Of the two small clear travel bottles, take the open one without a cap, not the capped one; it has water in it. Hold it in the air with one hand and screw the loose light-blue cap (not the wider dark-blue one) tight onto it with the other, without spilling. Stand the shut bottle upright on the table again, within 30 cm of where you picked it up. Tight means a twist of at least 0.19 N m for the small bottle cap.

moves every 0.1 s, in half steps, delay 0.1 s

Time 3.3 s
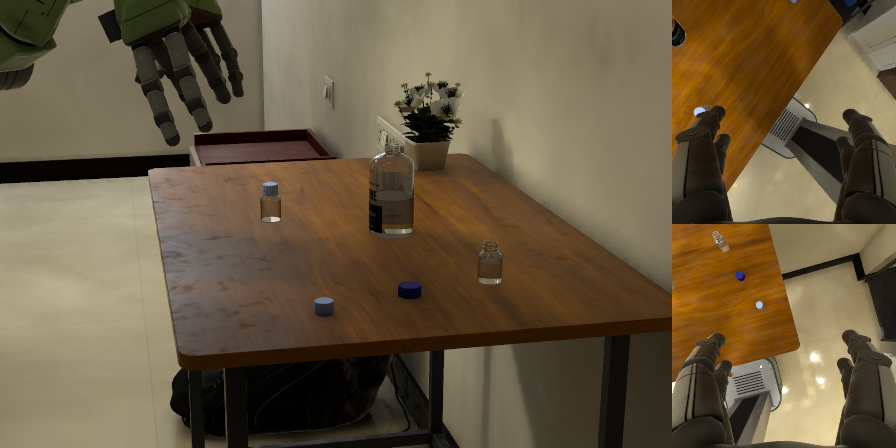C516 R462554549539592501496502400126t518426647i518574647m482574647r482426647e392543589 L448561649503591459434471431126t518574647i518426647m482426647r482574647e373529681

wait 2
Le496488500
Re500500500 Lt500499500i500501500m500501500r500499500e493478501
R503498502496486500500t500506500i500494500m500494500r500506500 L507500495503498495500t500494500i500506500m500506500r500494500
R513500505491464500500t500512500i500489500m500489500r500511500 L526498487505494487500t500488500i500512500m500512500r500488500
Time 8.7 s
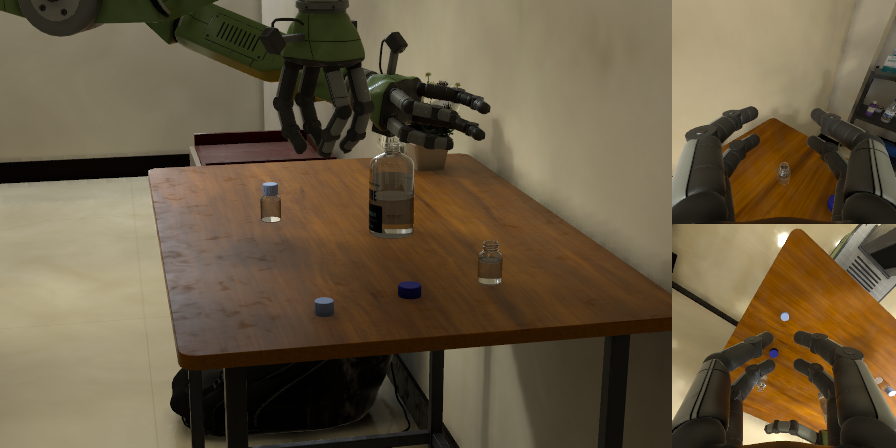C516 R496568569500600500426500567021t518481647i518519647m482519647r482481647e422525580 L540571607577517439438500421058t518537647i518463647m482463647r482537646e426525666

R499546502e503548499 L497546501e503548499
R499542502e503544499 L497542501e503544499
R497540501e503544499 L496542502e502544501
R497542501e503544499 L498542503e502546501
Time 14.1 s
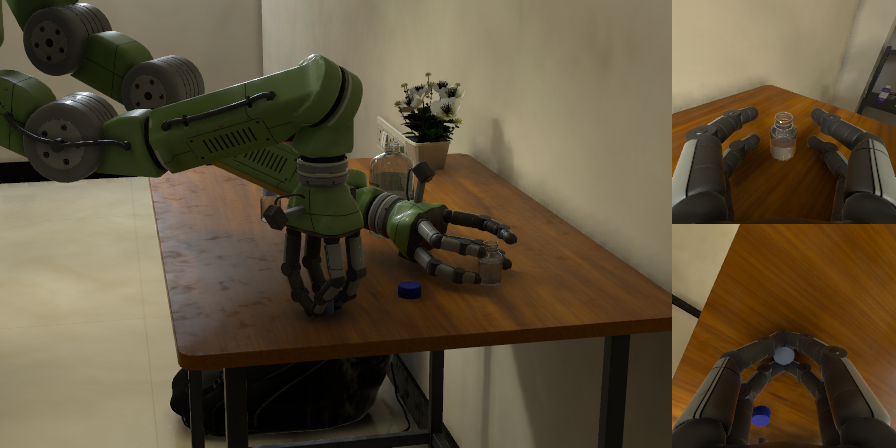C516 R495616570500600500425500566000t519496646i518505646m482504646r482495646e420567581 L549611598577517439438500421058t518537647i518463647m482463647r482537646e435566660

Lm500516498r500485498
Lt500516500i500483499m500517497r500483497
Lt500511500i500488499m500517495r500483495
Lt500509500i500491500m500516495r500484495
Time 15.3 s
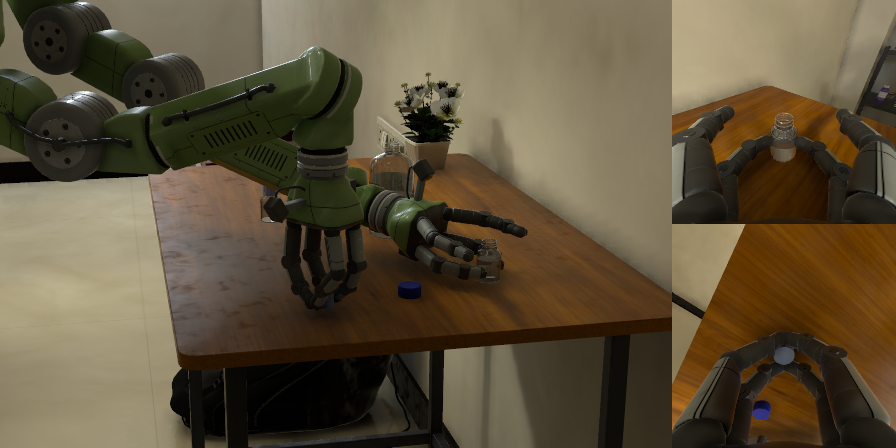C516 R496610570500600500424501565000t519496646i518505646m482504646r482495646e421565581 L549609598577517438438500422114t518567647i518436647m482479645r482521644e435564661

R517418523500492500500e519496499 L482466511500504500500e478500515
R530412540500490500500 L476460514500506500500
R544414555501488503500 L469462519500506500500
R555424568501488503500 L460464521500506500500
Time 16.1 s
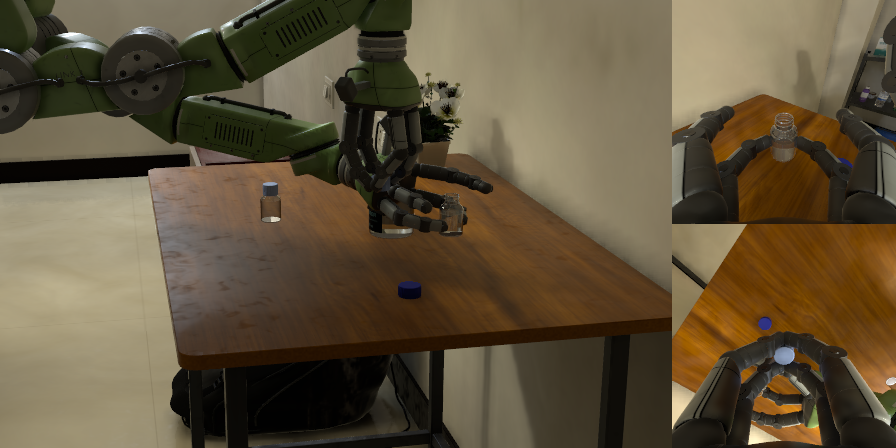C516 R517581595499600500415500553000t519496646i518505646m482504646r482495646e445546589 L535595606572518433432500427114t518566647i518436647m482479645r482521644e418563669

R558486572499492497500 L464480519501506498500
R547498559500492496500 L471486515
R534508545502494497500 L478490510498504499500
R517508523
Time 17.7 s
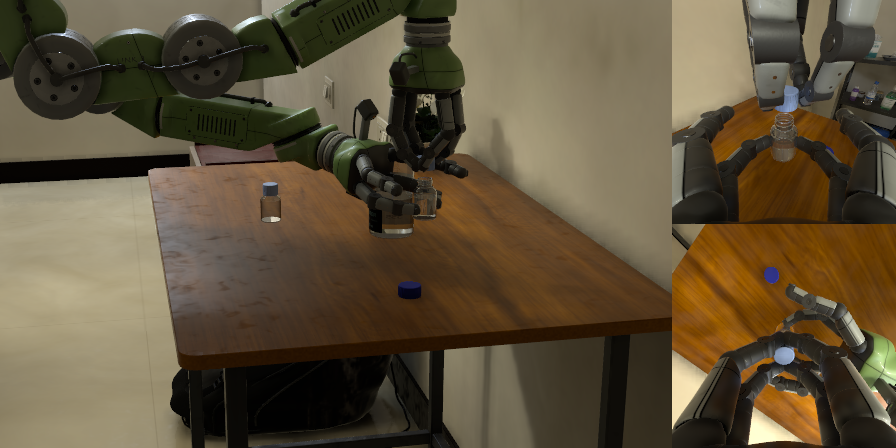C516 R529581609500600500407500536000t519496646i518505646m482504646r482495646e457544595 L529592610570517431429500429114t518566647i518436647m482479645r482521644e412563672

R497502501500404500500
R497504501500406500500
R496504500500406500500
R496504500501404498500
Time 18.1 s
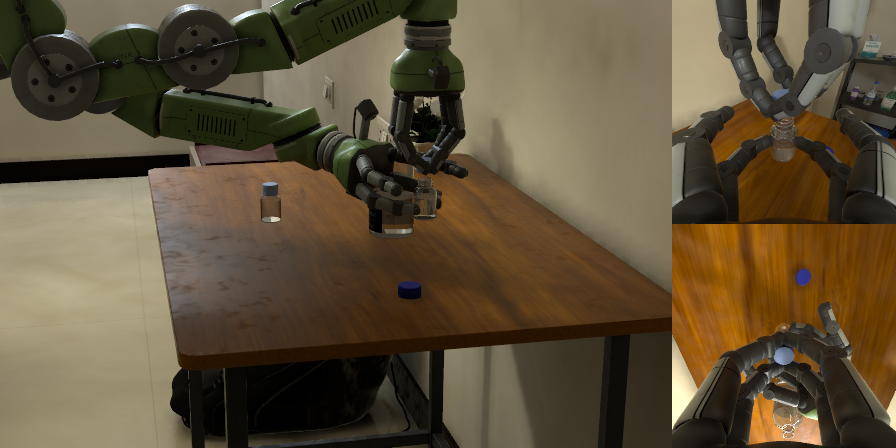C516 R529582609500600500403500475000t519496646i518505646m482504646r482495646e456542595 L529592610570517430429500429114t518566647i518436647m482479645r482521644e412563672

R497504501501404498500
R497504501500406500500
R497504501498406499500
R497504501500404500500
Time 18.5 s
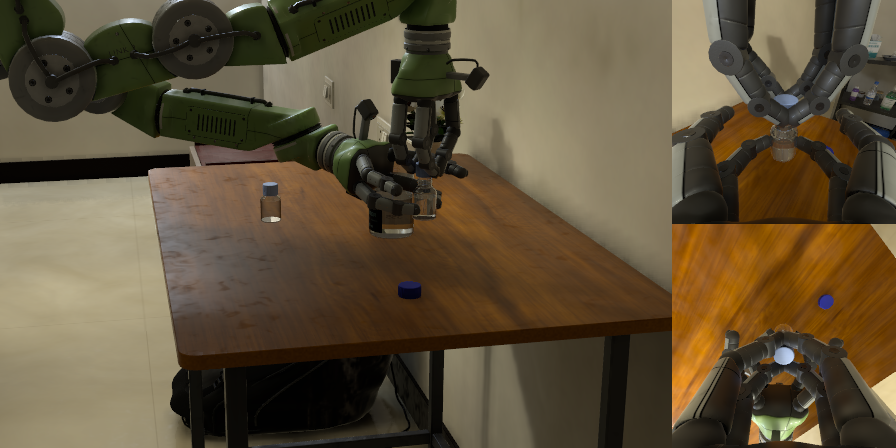C516 R528583609500600500444500417000t519496646i518505646m482504646r482495646e455539595 L529592610570517431429500429114t518566647i518436647m482479645r482521644e412563672

R497504501500404500500e502492501
R499502502501412498500e502500501
R497504501501444498500
R497502501500480500500
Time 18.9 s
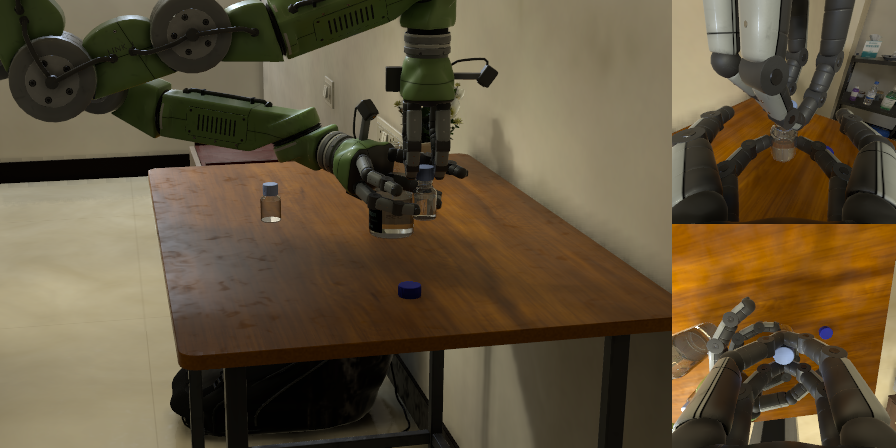C516 R529584609500600501508501400000t519496646i518505646m482504646r482495646e454537595 L529592610570517431429500429114t518566647i518436647m482479645r482521644e412563672

hold
R497498501
hold
hold
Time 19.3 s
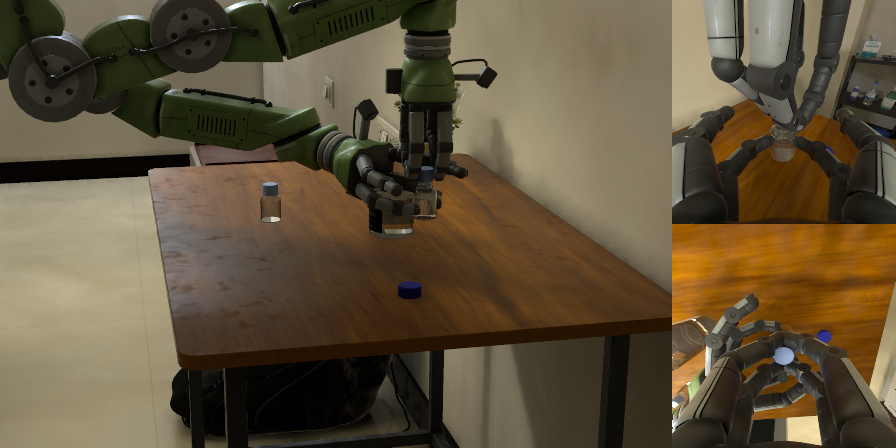C516 R528585609500600500511500401000t519496646i518505646m482504646r482495646e454537595 L529592610570517431429500429114t518566647i518436647m482479645r482521644e412563672

hold
hold
hold
hold
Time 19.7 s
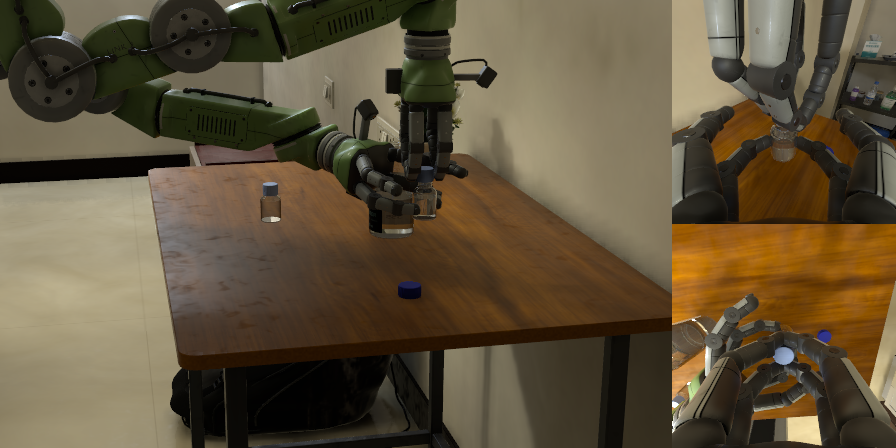C516 R528585609500600500511501401000t519496646i518505646m482504646r482495646e454537595 L529592610570517431429500429114t518566647i518436647m482479645r482521644e412563672

R497502501
R497506501500502500500
R497508501500512500500
R497506501500530500500
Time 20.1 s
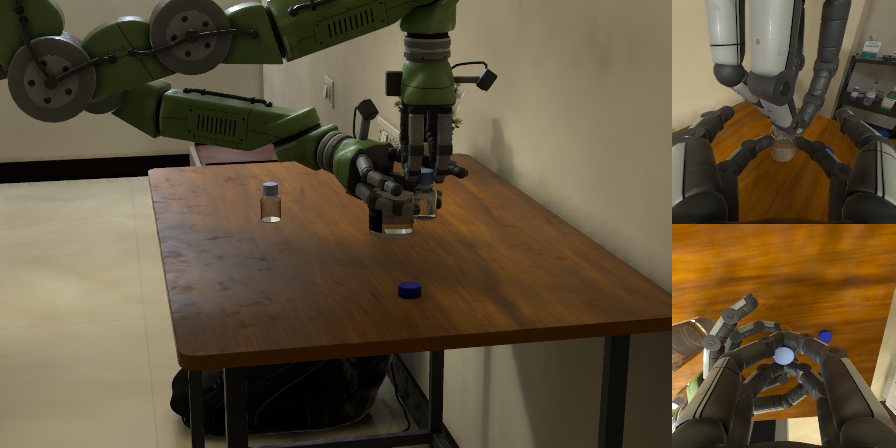C516 R528586609500600500507501400000t519496646i518505646m482504646r482495646e454538595 L529592610570517431429500429114t518566647i518436647m482479645r482521644e412563672

R497502501500560500500
R497500501500588500500t500523486i500466477m500466477r500534477
R497500501498600499500t500520488i500470480m500468479r500532479
R497500501498600499500t500523485i500466476m500465475r500535475
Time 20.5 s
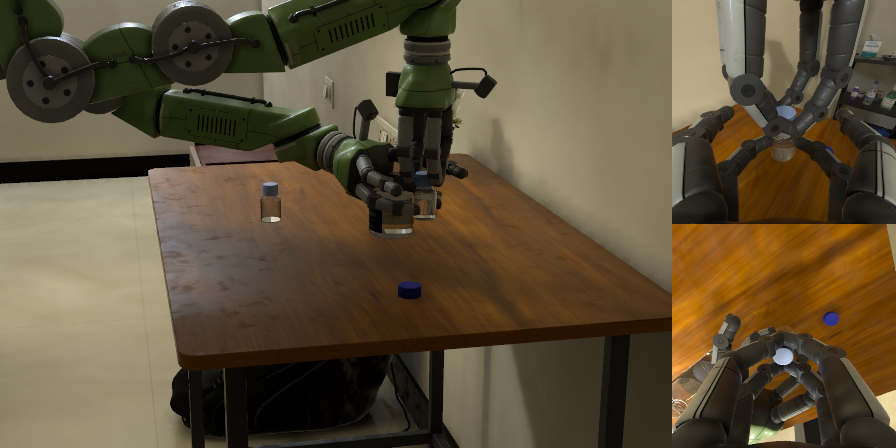C516 R528587609500600501459501409000t519496645i518503646m482505646r482495646e454541595 L529593610570517430429500429114t518566647i518436647m482479645r482521644e412563672

R497498501500600500500t500526483i500463472m500462471r500539471
R497498501501602498500t500528481i500461469m500463470r500537470
R497500501500602500500r500538470
R497500501500600500500e506508501
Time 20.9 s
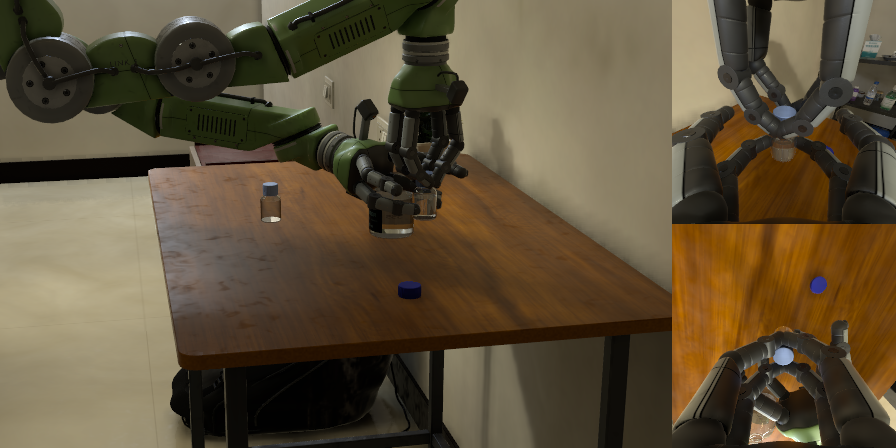C516 R528587609501600500407501462000t519496646i518504646m482504646r482497645e455545595 L529592609570517430429500429114t518566647i518436647m482479645r482521644e412563672

R498498499500600500500e502500501
R497498501500602500500e502498501
R497500501500602500500
R497498501500600500500m500461470r500537471e505504503
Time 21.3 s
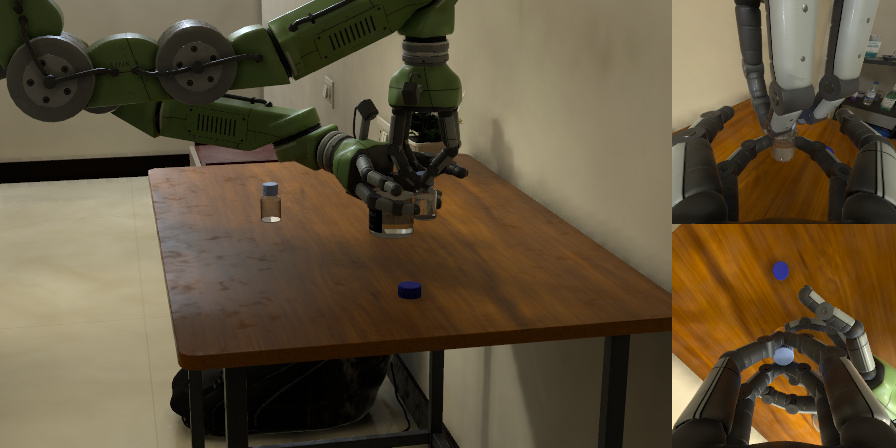C516 R528587609501600500407501537000t519495646i518504646m482504646r482498645e455546595 L529592609570517430429500429114t518566647i518436647m482479645r482521644e412563672

R497498501500602500500e502496501
R497498501500602500500t499526482i500463470e502494501 Le503500499
R497500501500600500500m500460469e503500502
R498498499500602500500e505500503
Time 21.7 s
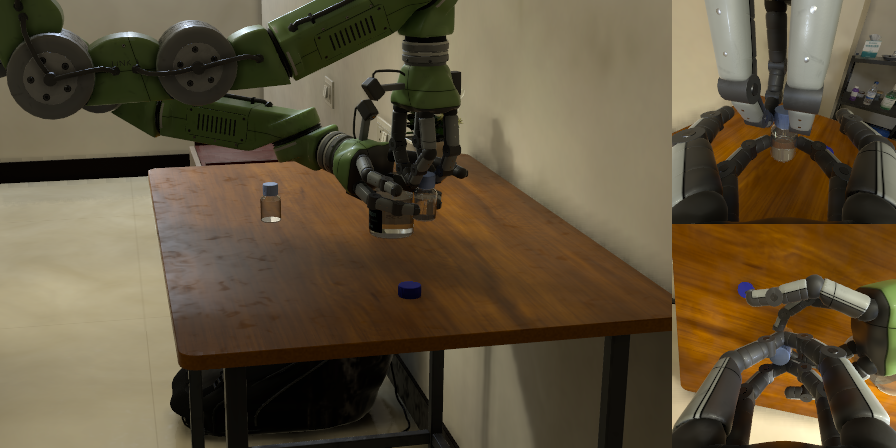C516 R528587610501600500458501591000t519496645i518503645m482505647r482498645e455547595 L529592609570517430429500429114t518566647i518436647m482479645r482521644e412563672

R498498499500602500500m500459468e504498500
R496498500500602500500e500494500 Le503502499
R496500500500602500500e502498501
R497500498500602500500e504502500
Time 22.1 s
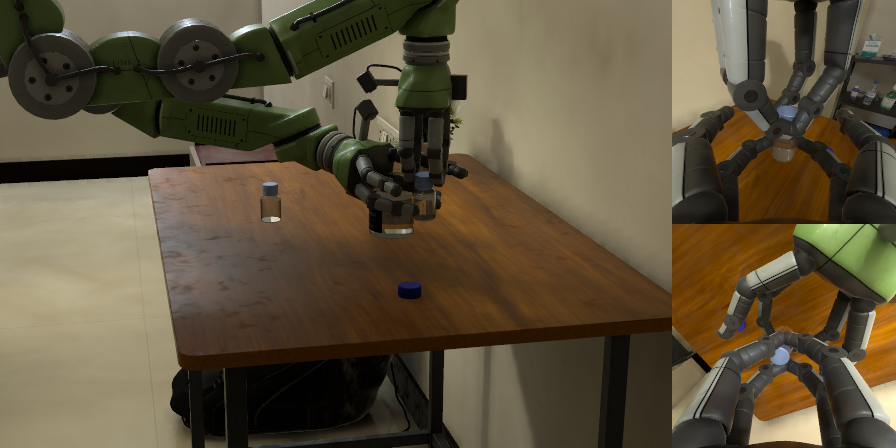C516 R528587610500600499533501594000t519496645i518504646m482506647r482498645e456546595 L529592609570517430429500429114t518566647i518436647m482479645r482522644e412563672

R498498499500602500500e504502500
R497498501500602500500e502502501
R497498501500602500500e503500502
R497498501499600497500e502498501
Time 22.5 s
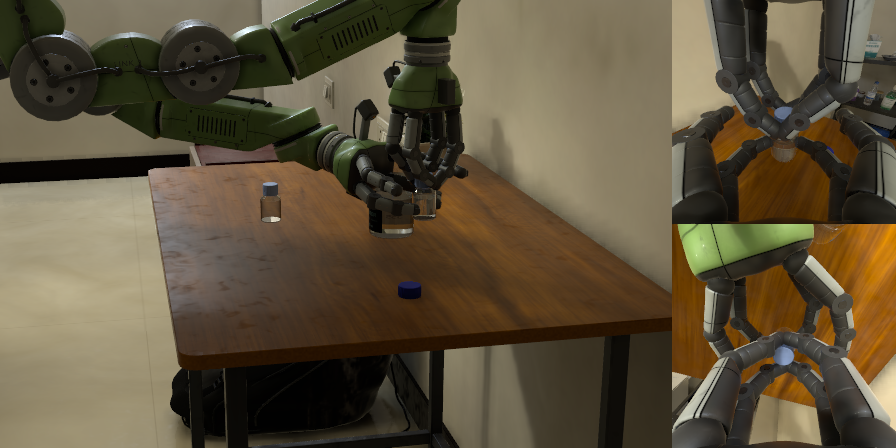C516 R528587609499600499593501535000t519496645i518505646m482505647r482499644e456546595 L529592610570517430429500429114t518566647i518436647m482479645r482522644e412564672

R498498499499600497500
R497498501500602500500r500535472
R497498501500602500500
R497498501501594498500
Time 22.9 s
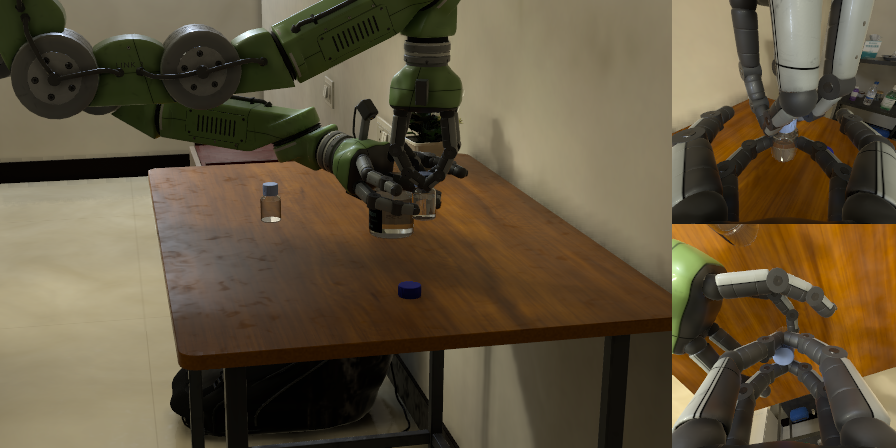C516 R528587609499600499592501461000t519496645i518505646m482507648r482499644e457549596 L529592610570517430429500429114t518566647i518436647m482479645r482522644e412564672

R497498501501558498500m500457466
R497498501500520500500
hold
R497498501500500500500
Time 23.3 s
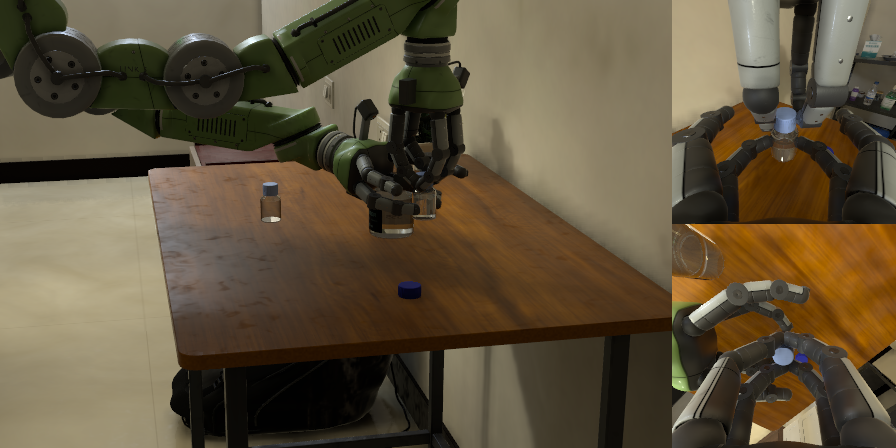C516 R528587609499600500579500438000t519496645i518505646m482507648r482499644e457551596 L529592610570517430429500429114t518566647i518436647m482479645r482522644e412564672

Ri500461470m500458467r500534473
Rt500517489i500473481m500469478r500523484
R497498501500492500500t500496498i500499496m500495494r500497498
R497498501500454500500t500481501i500519501m500515499r500477503
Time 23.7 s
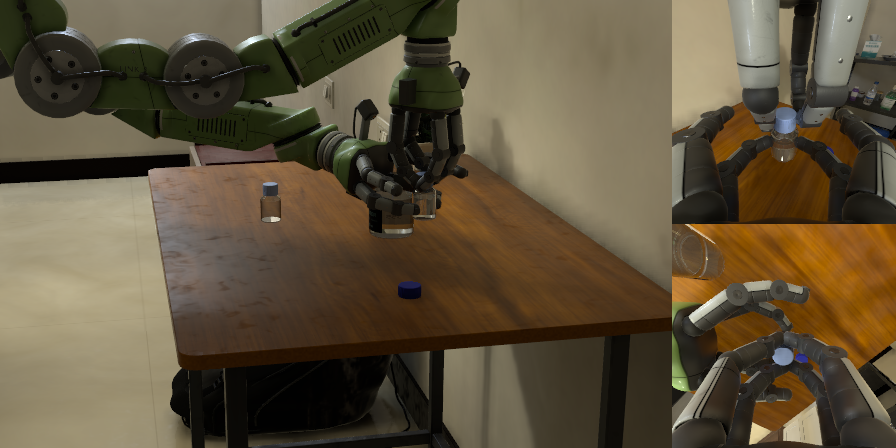C516 R528587609499600500579500439000t519495645i518504645m482508648r482499644e457551595 L529592610570517430429500429114t518566647i518436647m482479645r482522644e412564672

R498498499500414500500t499481502i500521502m500518500r500476504
R497496501501398498500t499484502r500481503
R497498501501394498500t500494500
R497498501500392500500
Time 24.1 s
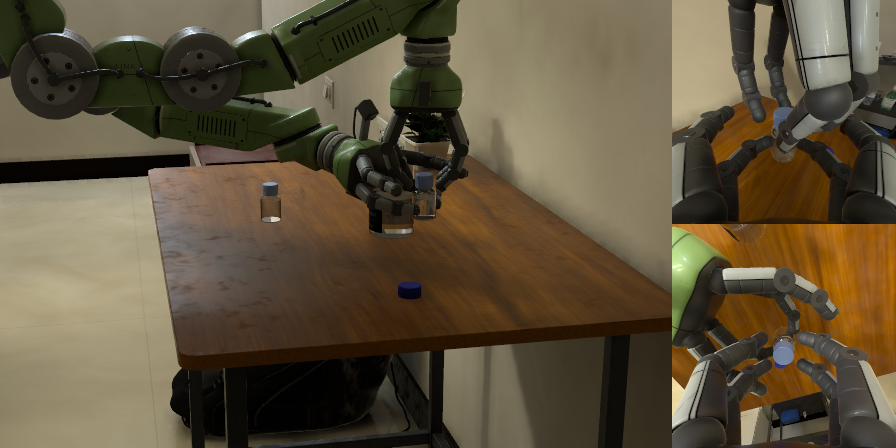C516 R528587609500600500600500507034t518474647i518524647m482525647r482475647e456548595 L529592610570517430429500429114t518566647i518436647m482479645r482522644e412564672

R497498501500392500500
R497498501500394500500i500501500
R498498499500394500500
R498498499500392500500
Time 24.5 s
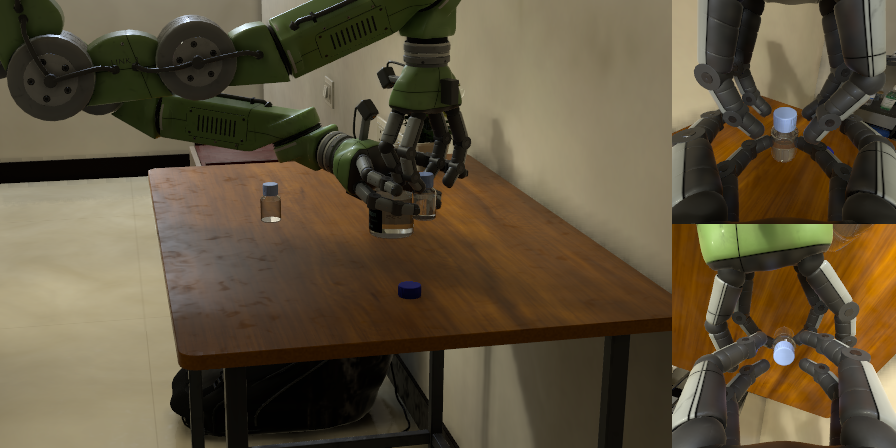C516 R528587609500600500563500577035t519474646i518525647m482526647r482474647e455544595 L529592610570517430429500429114t518566647i518436647m482479645r482522644e412564672

R497498501500392500500
R497498501500392500500
R497498501500392500500
R497498501500394500500
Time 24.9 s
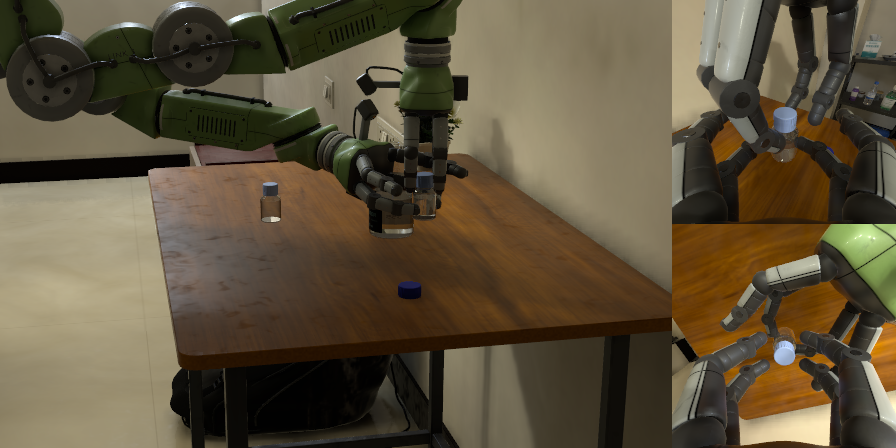C516 R528587609499600500497500600036t519474646i518526647m482526647r482474647e455541595 L529592610570517430429500429114t518566647i518436647m482479645r482522644e412564672

R499498502501394498500e502492501
R499498502501392498500
R497498501500392500500e502496501
R498498503498392499500e503502502
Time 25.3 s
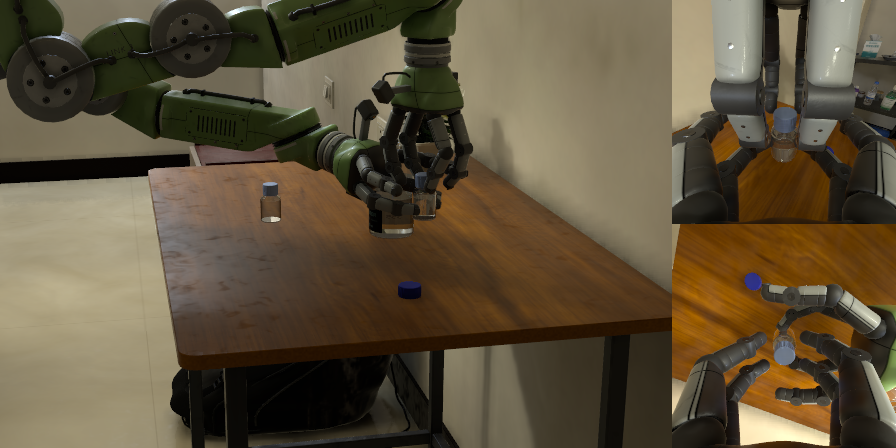C516 R529587609500600500425500566036t519474646i518526647m482526647r482474647e454538595 L529592610570517431429500429114t518566647i518436647m482479645r482522644e412564672

R496498507500392500500e502502504
R494500510500394500500e501502505
R494502515500400500500e499500506
R493502517500438500500
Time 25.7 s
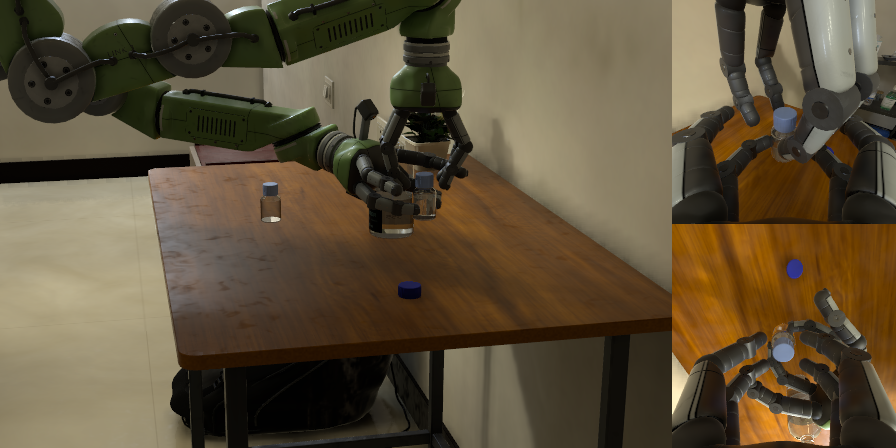C516 R528588612499600500401499483036t519474646i518526647m482526647r482474647e454538596 L529592610570517431429500429114t518566647i518436647m482479645r482522644e412564672

R492500514
R492500509500498500500
R497498505
hold
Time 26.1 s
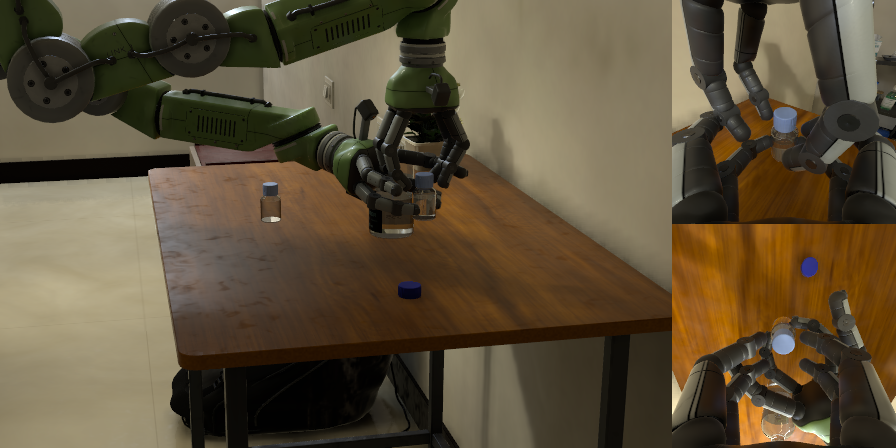C516 R527588614499600500403499474036t519474646i518526647m482526647r482474647e453538597 L529592610570517431429500429115t518566647i518435647m482479645r482522644e412564672

hold
hold
Rt500504501i500495500m500494500r500505500
R496498502
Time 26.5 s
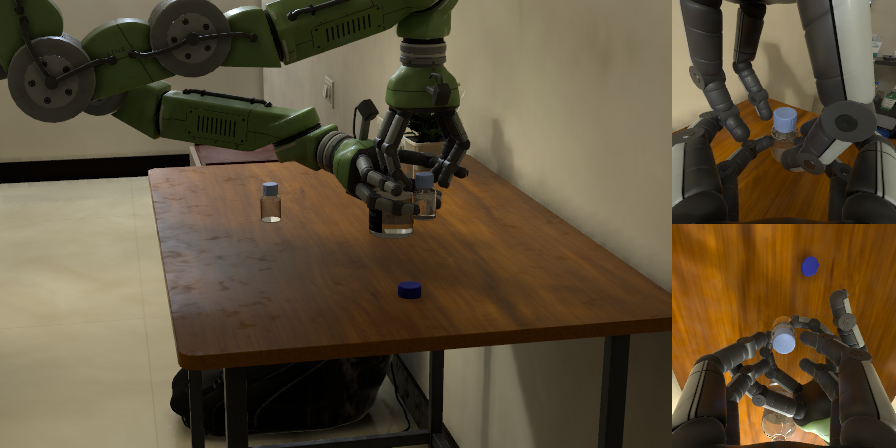C516 R527588614499600500403499474035t519474646i518526647m482526647r482475647e453538597 L529592610570517431429500429115t518566647i518435647m482479645r482522644e412564672

Rt500505500i500495500m500494500r500505500
Rt500506500i500495500m500494500r500505500
Rt500506500i500495500m500494500r500505500
Rt500506500i500495500m500494500r500505500
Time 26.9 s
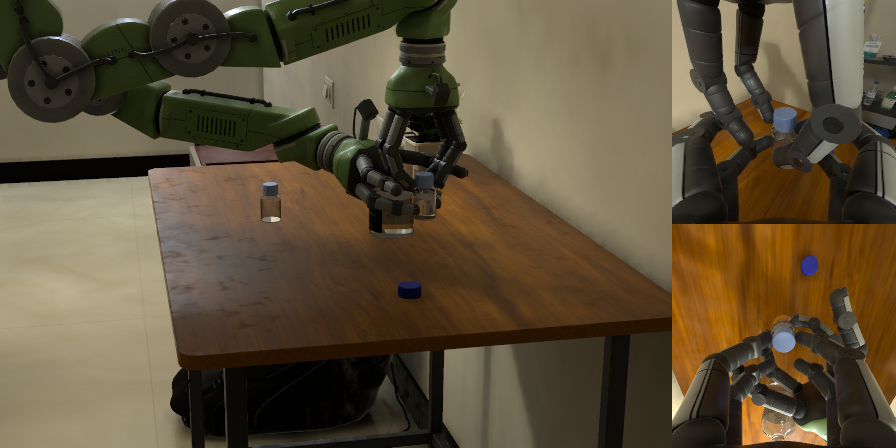C516 R527588614499600500403499474022t519481647i518519647m482518647r482481647e453538597 L529592610570517431429500429115t518566647i518435647m482479645r482522644e412564672

Rt500500499i500499500m500494500r500505500
Rm500494499r500505500
Rm500494499r500505500
Rm500494500r500505500
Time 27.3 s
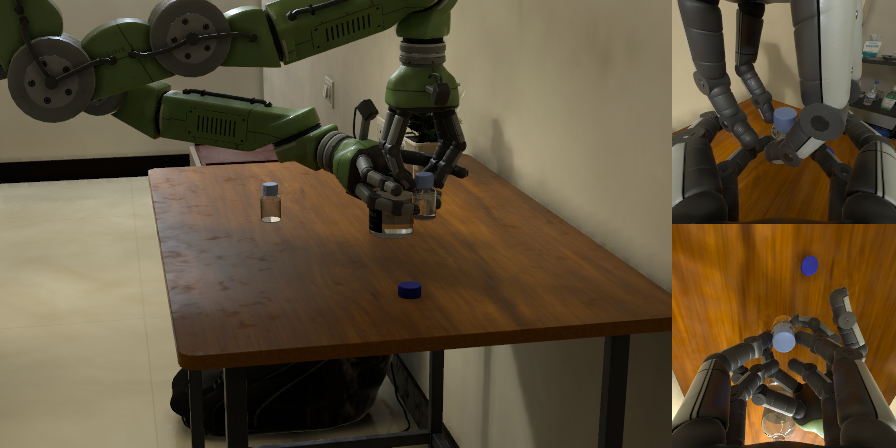C516 R527588614499600500403499474022t519481647i518519647m482511647r482487647e453538597 L529592610570517431429500429115t518566647i518435647m482479645r482522644e412564672

Rm500495500r500505500
Rm500496500r500505500
Rm500497500r500505500
Rt500511496i500482493m500484492r500516492
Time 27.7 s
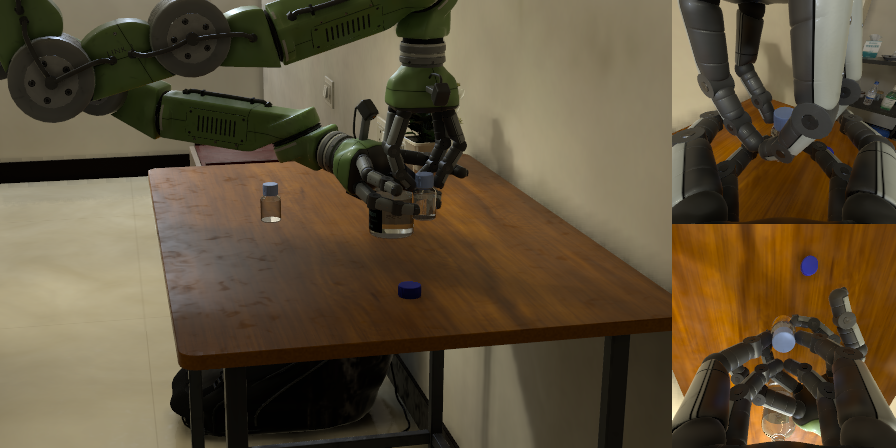C516 R527588614499600500403499474022t519481647i518519647m482506647r482492647e453538597 L529592610570517431429500429115t518566647i518435647m482479645r482522644e412564672

Rt500523490i500466483m500470480r500530481
Rt500530484i500457473m500460468r500539469
hold
Rt499530484m500461470
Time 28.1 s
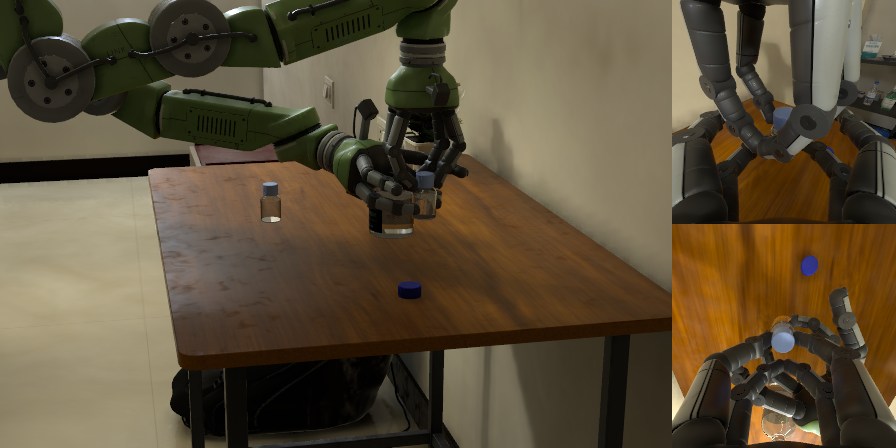C516 R527588614499600500403499474017t519483646i518516646m482504646r482495646e453538597 L529592610570517431429500429115t518566647i518435647m482479645r482522644e412564672

Rr500538471
hold
hold
hold
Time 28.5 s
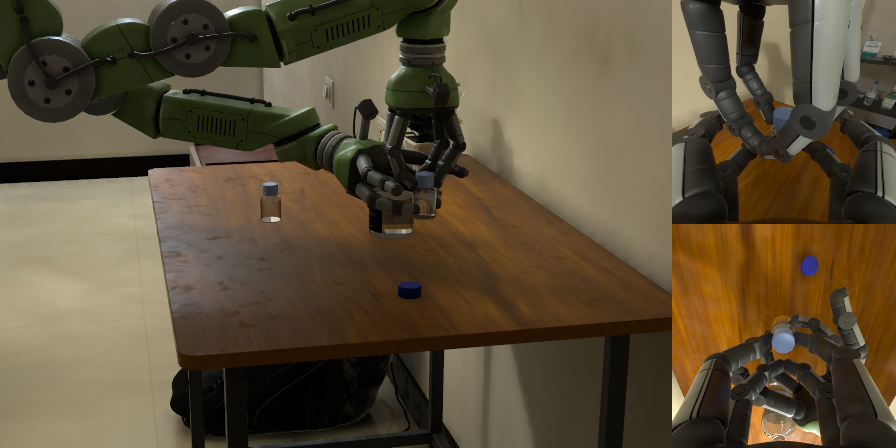C516 R527588614499600500403499474017t518483646i518516646m482504646r482495646e453538597 L529592610570517431429500429115t518566647i518435647m482479645r482522644e412564672

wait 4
R497496501 Lt500485500i500505500m500496502r500504503
R497492501 Lt500479500i500511500
R497486501 Lt500480499i500512500
R497482501 Lt500486499i500512500
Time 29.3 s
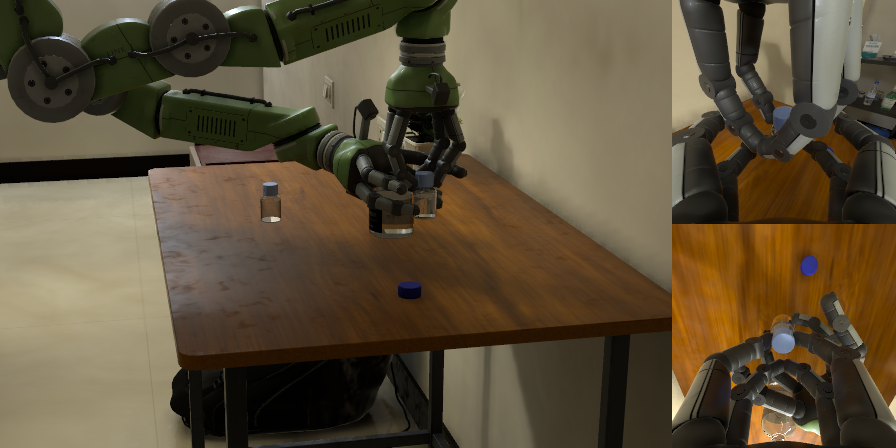C516 R527587614499600500403499474017t518483646i518516646m482504646r482495646e453538597 L529592610570517431429500429096t518553647i518441647m482477646r482524646e412564672

R498480499e504498500 L496496502t500489500i500512500r500501500
R498478499e504500500 L493498508t500488500i500512500
R497482501e504496500 L491498508t500490500i500512500
R497486501 L492498507t500495500i500512500
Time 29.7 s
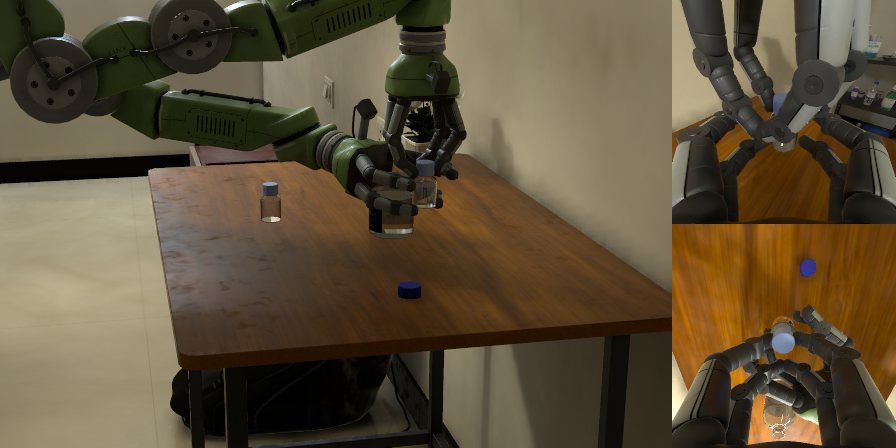C516 R527583614500600500403500474017t518483646i518516646m482504646r482495646e454537597 L528592610570517431429500429064t518536647i518456647m482476647r482526647e411564672

R497492501 Lt500497500i500512500
L496500502m500495500r500503500
Rt501530484i499459474
Ri499459474
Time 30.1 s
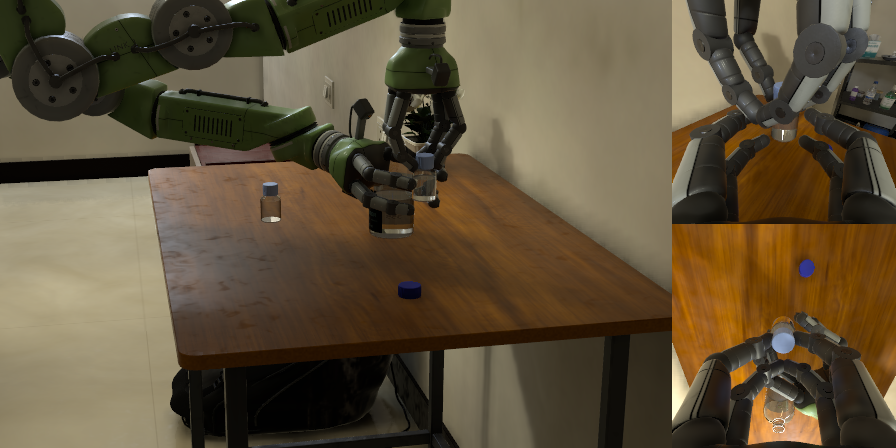C516 R527582614499600500403499474017t518483646i518516646m482504646r482495646e454536597 L527593611570517431429500429043t518529647i518470647m482473647r482527647e410564673

Ri498458474
Ri498458474
Ri498458474
Ri498458474
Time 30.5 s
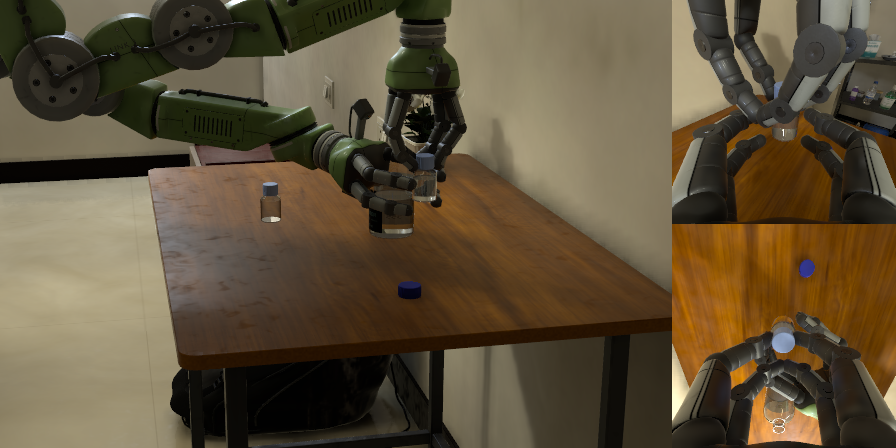C516 R527582614499600500403499474017t519483646i518516646m482504646r482495646e454536597 L527592611570517431429500429042t518529647i518471647m482471647r482529647e410564673

Ri498458474
Ri498458474
Ri498458474
Ri498458474 L496498500
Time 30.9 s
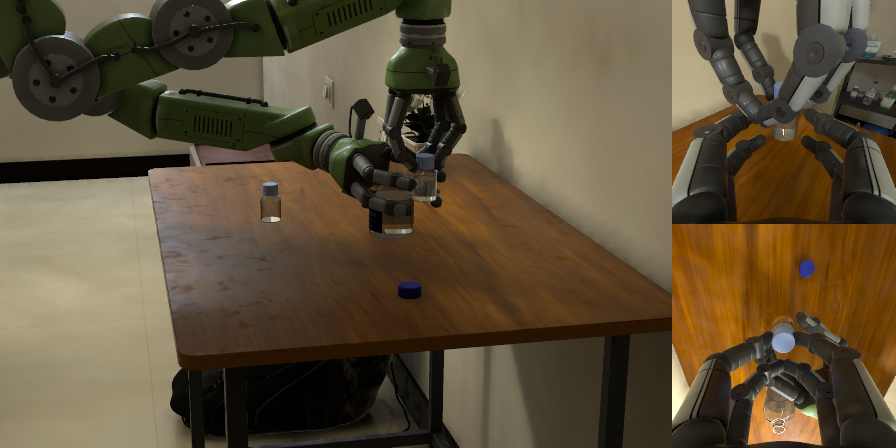C516 R527582614499600500403499474017t519483646i518516646m482504646r482495646e454536597 L527592611570517431429500429042t518529647i518471647m482471647r482529647e410564673

Ri498458474
Ri498458474
Ri498458474
Ri498458474
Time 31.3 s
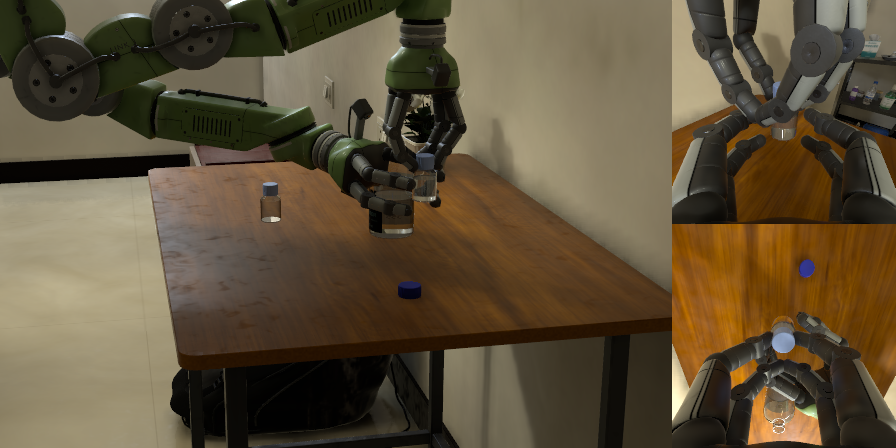C516 R527582614499600500403499474017t519483646i518516646m482504646r482495646e454536597 L527592611570517431429500429042t518529647i518471647m482471647r482529647e410564673

Ri498458474 Lt500495500i500505500m500505500r500494500
Ri498458474 L497496501
Ri498458474 Lt500495500i500505500m500505500r500494500
Ri498459474 Lt500495500i500505500m500505500r500494500
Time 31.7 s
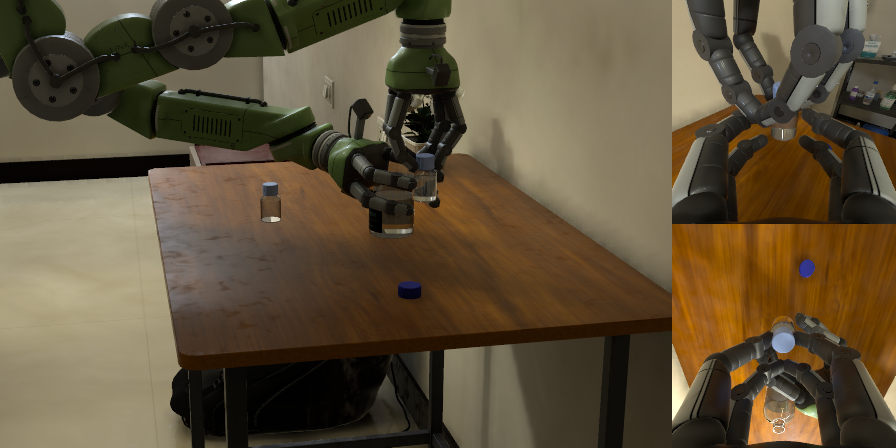C516 R527582614499600500403499474017t519483646i518516646m482504646r482495646e454536597 L527592611570517431429500429034t518525647i518475647m482475647r482524647e410564673

Ri498459474 Lt500495500i500505500m500505500r500494500
Ri498458474 Lt500495500i500502500m500505500r500494500
Ri498459474 Lt500500499i500500499m500505500r500494500
Ri498459474 Lm500505500r500494500
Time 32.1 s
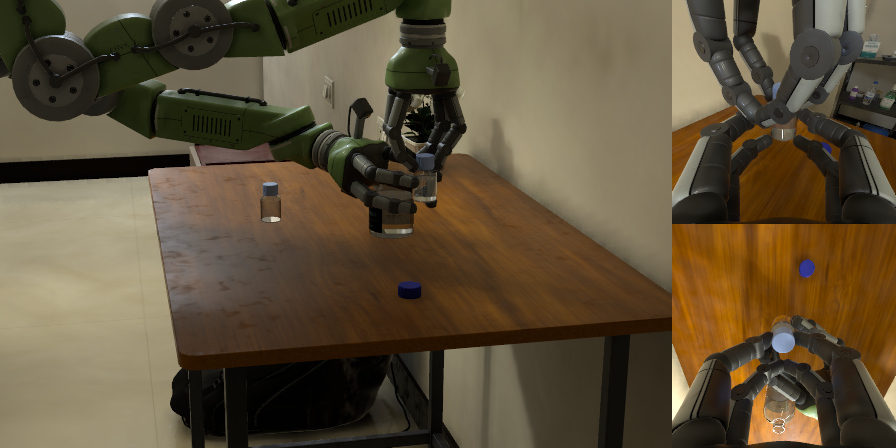C516 R527582614499600500403499474017t519483646i518516646m482504646r482495646e454536597 L527592611570517430429500429029t518522647i518477647m482480647r482518647e410564673

R497496501i498459474 L499498502m500505500r500494500
Ri498458474 Lm500505500r500494500
Ri498459474 Lt500501500i500499500m500505500r500494499
Ri498459474 Lm500505500r500494499
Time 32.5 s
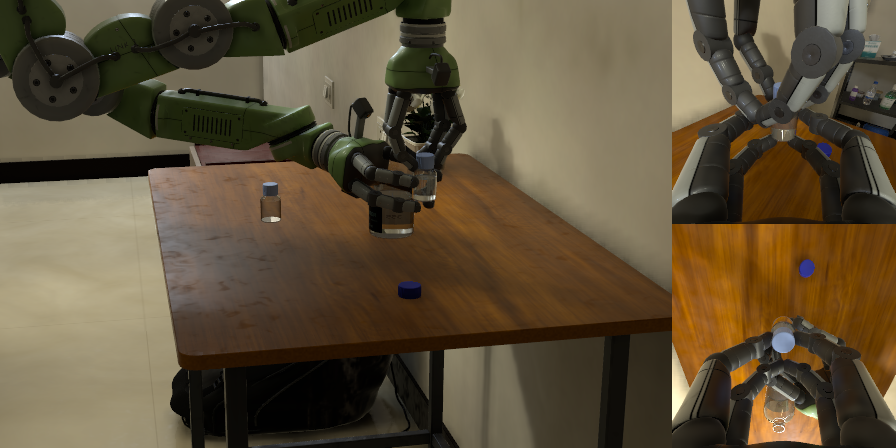C516 R527582614499600500403499474017t519483646i518516646m482504646r482495646e454536597 L527592611570517431429500429030t518523646i518476646m482485647r482511647e410564673

Ri498459474 Lm500505500r500494500
Ri498459474 Lm500505500r500496500
Ri498459474 Lm500506500
Ri498459474 Lt500495499i500507499m500508497r500492497
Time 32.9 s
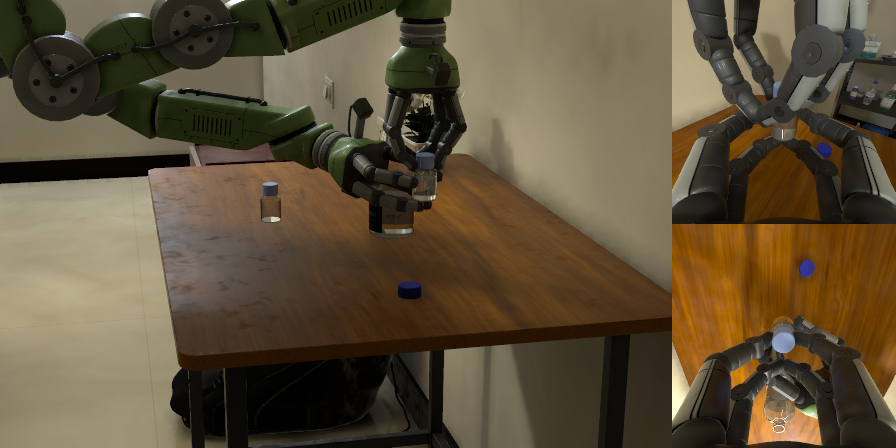C516 R527581614499600500403499474017t519483646i518516646m482504646r482495646e454536597 L527592611570517431429500429032t518524646i518476646m482491647r482505647e410564673

Ri498459474 Lt500483494i500524491m500524486r500476486
Ri498459474 Lt500501500i500500501m500504499r500499499
Ri498459474 Lt500490497i500515495m500518491r500483491
Ri498459474 Lt500478491i500531486m500532480r500468479
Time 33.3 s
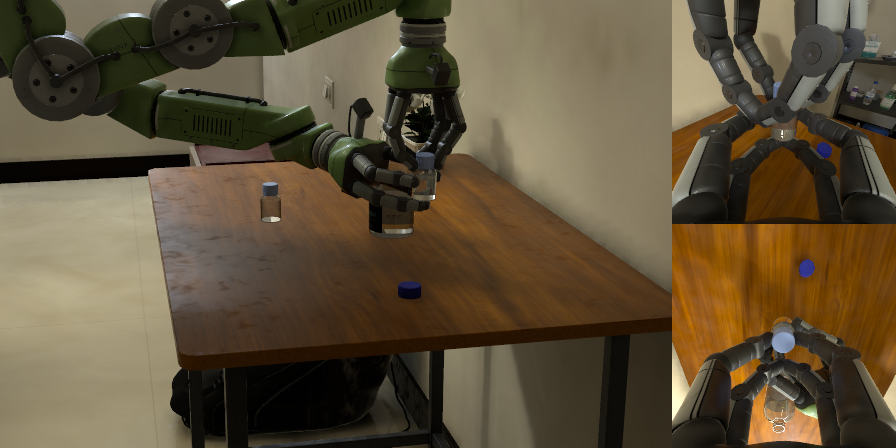C516 R527581614499600500403499474017t519483646i518516646m482504646r482495646e454536597 L527592611570517431429500429027t518521646i518478646m482493647r482504647e410564673

Ri498459474 Lt500470485i500541476m500541468r500459467
Ri498459474 Lr500460468
Ri498459474 Lt500471485i500541476m500541468r500459468
Ri498459474 Li500541477
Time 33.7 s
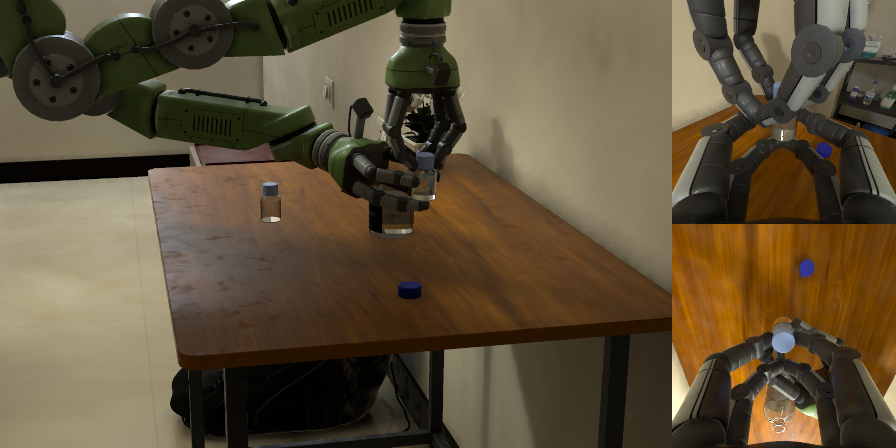C516 R527581614499600500403499474017t519483646i518516646m482504646r482495646e454536597 L527592611570517431429500429024t518520645i518479646m482494646r482503646e410564673

Ri498459474
R500498500501510498500i498459474
R502498501501530498500i498459474
R504500500500546500500i498459474
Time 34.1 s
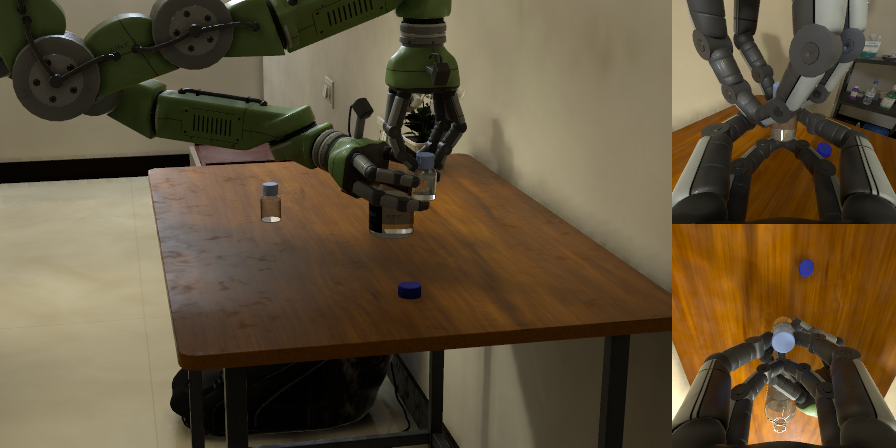C516 R527581614500600500403500477017t519483646i518516646m482504646r482495646e454536597 L527592611570517431429500429024t518520645i518479646m482494646r482503646e410564673

R507500499500550500500t500530483i498459474
R505498499500550500500i498459474
R505498499500550500500i498459474
R504498498500550500500i498459474
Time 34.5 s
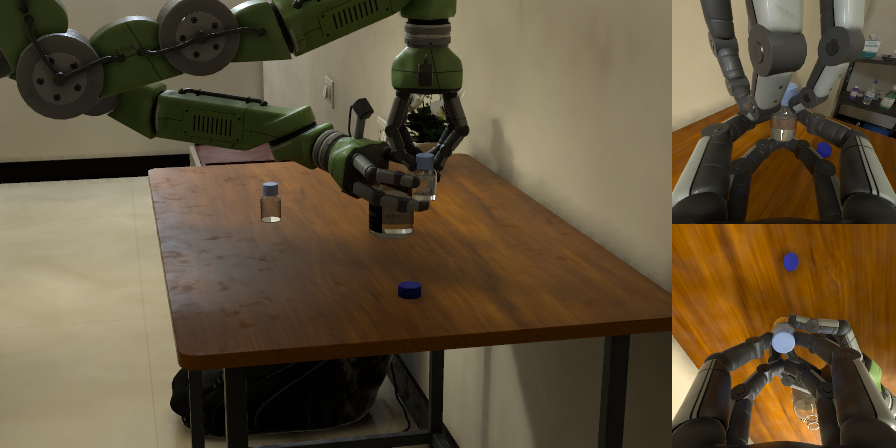C516 R529582614500600500401500513017t518483646i518516646m482504646r482495646e456538597 L527592611570517430429500429024t518520645i518479646m482494646r482503646e410564673

R504498498498550499500i498458474
R504498498500550500500i498458474
R505498496501548498500i498458474
R502498497501538498500i498458474
